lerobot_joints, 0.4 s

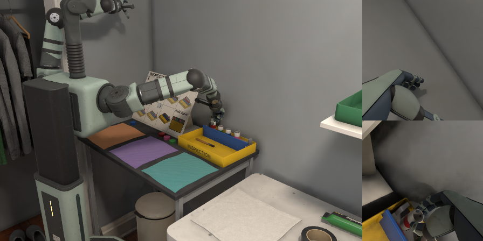R joints 121 52 34 84 26 -6 -47, 595 -366 87, -1 17 -99, 100 -5 -2, 17, tips 13 24 104, 20 55 106, 5 53 105, -8 36 47. L joints 169 2 51 77 76 8 9, 546 137 630, 79 18 -58, -44 -49 -75, 80, tips 12 7 104, 18 -85 106, 3 -86 105, -11 -86 102. Torso joints 733. Base. Camera -872 -1075 757, 79 49 -38, 53 -85 0
{"right_j1.pos": 121.3, "right_j2.pos": 52.5, "right_j3.pos": 34.2, "right_j4.pos": 84.4, "right_j5.pos": 26.5, "right_j6.pos": -6.5, "right_j7.pos": -47.2, "right_grip.pos": 21, "right_thumb_x.pos": 12.6, "right_thumb_y.pos": 24.3, "right_thumb_z.pos": 104.0, "right_index_x.pos": 19.6, "right_index_y.pos": 54.7, "right_index_z.pos": 105.6, "right_middle_x.pos": 4.7, "right_middle_y.pos": 52.6, "right_middle_z.pos": 104.6, "right_ring_x.pos": -8.5, "right_ring_y.pos": 35.8, "right_ring_z.pos": 47.2, "left_j1.pos": 168.7, "left_j2.pos": 2.1, "left_j3.pos": 51.5, "left_j4.pos": 77.5, "left_j5.pos": 76.0, "left_j6.pos": 7.7, "left_j7.pos": 9.0, "left_grip.pos": 99, "left_thumb_x.pos": 12.4, "left_thumb_y.pos": 6.8, "left_thumb_z.pos": 104.0, "left_index_x.pos": 17.8, "left_index_y.pos": -85.2, "left_index_z.pos": 105.6, "left_middle_x.pos": 3.2, "left_middle_y.pos": -85.9, "left_middle_z.pos": 105.0, "left_ring_x.pos": -10.8, "left_ring_y.pos": -86.4, "left_ring_z.pos": 101.9, "t1.pos": 732.9, "forward.pos": 0.0, "left.pos": 0.0, "turn_left.pos": 0.0}

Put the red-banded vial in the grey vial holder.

{"right_j1.pos": 120.1, "right_j2.pos": 52.4, "right_j3.pos": 34.1, "right_j4.pos": 84.1, "right_j5.pos": 25.4, "right_j6.pos": -6.1, "right_j7.pos": -47.3, "right_grip.pos": 3, "right_thumb_x.pos": 14.3, "right_thumb_y.pos": 34.0, "right_thumb_z.pos": 101.3, "right_index_x.pos": 18.4, "right_index_y.pos": 46.3, "right_index_z.pos": 103.2, "right_middle_x.pos": 4.7, "right_middle_y.pos": 51.2, "right_middle_z.pos": 104.2, "right_ring_x.pos": -8.4, "right_ring_y.pos": 35.8, "right_ring_z.pos": 47.1, "left_j1.pos": 168.8, "left_j2.pos": 2.1, "left_j3.pos": 51.5, "left_j4.pos": 77.5, "left_j5.pos": 76.0, "left_j6.pos": 7.7, "left_j7.pos": 9.0, "left_grip.pos": 99, "left_thumb_x.pos": 12.4, "left_thumb_y.pos": 6.6, "left_thumb_z.pos": 104.0, "left_index_x.pos": 17.8, "left_index_y.pos": -85.3, "left_index_z.pos": 104.8, "left_middle_x.pos": 3.3, "left_middle_y.pos": -86.1, "left_middle_z.pos": 104.9, "left_ring_x.pos": -10.9, "left_ring_y.pos": -86.5, "left_ring_z.pos": 101.9, "t1.pos": 732.9, "forward.pos": 0.0, "left.pos": 0.1, "turn_left.pos": 0.0}
